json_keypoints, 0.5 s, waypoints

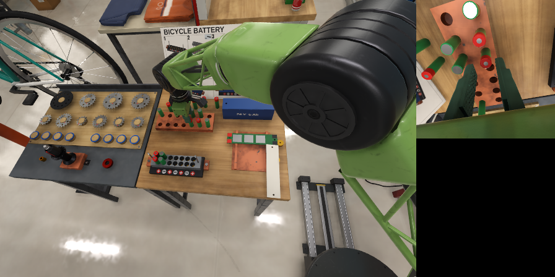R 1024 27 80, 0 0 -100, -64 77 0, 30. Camera 595 225 727, 41 -25 -88, -69 -71 -12
{"arm": {"points": [1024.2, 26.9, 200.1, 1040.3, 7.5, 80.1, 1008.4, 45.8, 80.0]}}

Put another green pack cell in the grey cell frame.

{"arm": {"points": [1024.1, 27.0, 172.2, 1040.3, 7.4, 52.3, 1008.4, 45.8, 52.2]}}
